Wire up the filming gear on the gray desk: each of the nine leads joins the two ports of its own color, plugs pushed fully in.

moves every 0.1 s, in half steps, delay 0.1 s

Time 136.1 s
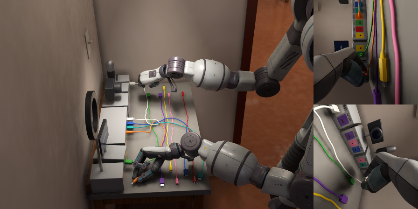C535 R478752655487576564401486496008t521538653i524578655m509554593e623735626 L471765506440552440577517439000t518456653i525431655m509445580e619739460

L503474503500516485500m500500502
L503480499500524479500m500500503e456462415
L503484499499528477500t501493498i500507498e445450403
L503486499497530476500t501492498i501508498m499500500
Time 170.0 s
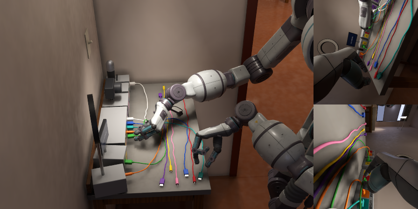C535 R470761564415552490504486401007t520539653i524579655m509554584e615727642 L535753511471576442595514472009t521463653i523421655m509445593e639733441

R498500499t501505500i500494500
Rt501501499i500498499
Rt501513496i502487496m500500499
Rt500501500i500498500m500500501
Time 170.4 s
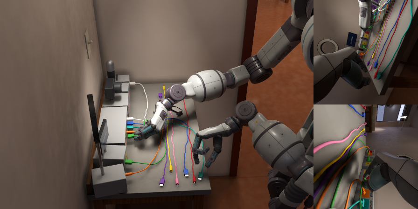C535 R469761564415552490504486401001t521543653i524574655m508554593e615727642 L535753511471576442595514472009t521463653i523421655m509445593e639733441

Rt501505499i501495499m501500500
Rt502520493i503481492m501500497
Rt502522492i504478491
R498502499t501514495i502487495m500500496
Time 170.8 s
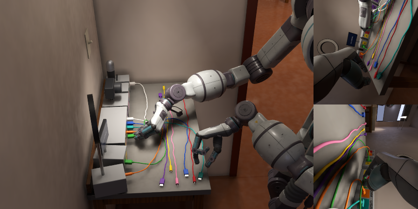C535 R469761564415552490504486401000t522548652i525567653m509554592e615727642 L535753511471576442595514472009t521463653i523421655m509445593e639733441

R496500501t500508498i501492498m500500496
R492500500t501505499i501495499m500500496
R487500500t501507498i501494498m500500496
R483500501t500509497i501492497m500500496
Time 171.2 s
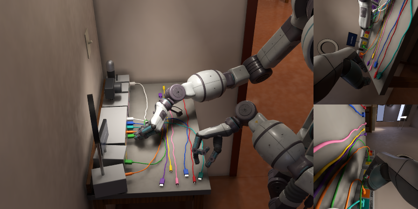C535 R469761564416553490504486401000t522547652i525567654m509554586e614726642 L535753511471576442595514472009t521463653i523421655m509445593e639733441

R480502502t500507498i501494498m500500496
R476502503t500505499i501495499m500500496
R472504504i500496499m500501497
R468502502t500504499i500496499m500501498
